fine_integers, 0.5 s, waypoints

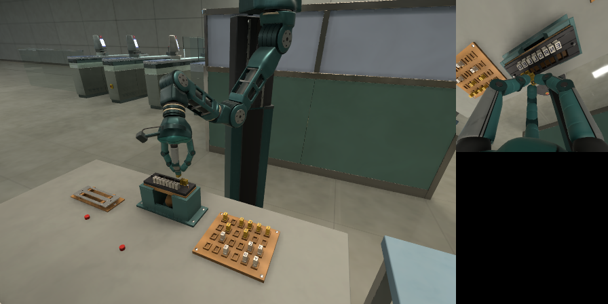R 341 -435 151, 0 0 -100, -97 24 0, 9, tips 0 -12 153, 12 7 153, -11 6 152. Base. Camera 938 -493 486, -85 30 -43, 33 94 2
34070,-43509,15067,19344,-24740,-41,896,0,-1196,15274,1167,674,15317,-1117,645,15236,0,0,0

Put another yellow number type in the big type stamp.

34095,-43518,13511,19363,-24742,-41,0,0,-757,15066,516,302,14995,-732,454,15040,17,1,0
